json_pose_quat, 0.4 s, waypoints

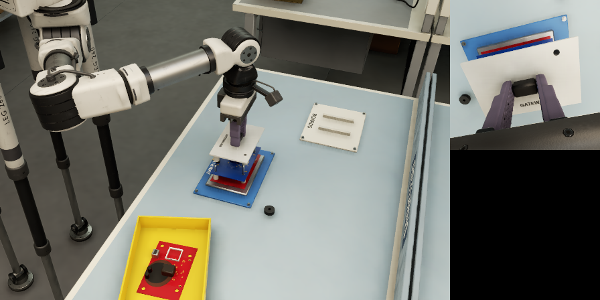R 703 73 125, 1 0 -100, 28 -96 0, 29. Base. Camera 1214 -690 837, -45 63 -63, 81 59 1
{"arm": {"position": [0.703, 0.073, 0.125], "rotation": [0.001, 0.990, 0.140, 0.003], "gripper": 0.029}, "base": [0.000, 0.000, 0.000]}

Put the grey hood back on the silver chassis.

{"arm": {"position": [0.694, 0.082, 0.122], "rotation": [-0.001, 0.990, 0.140, 0.001], "gripper": 0.020}}
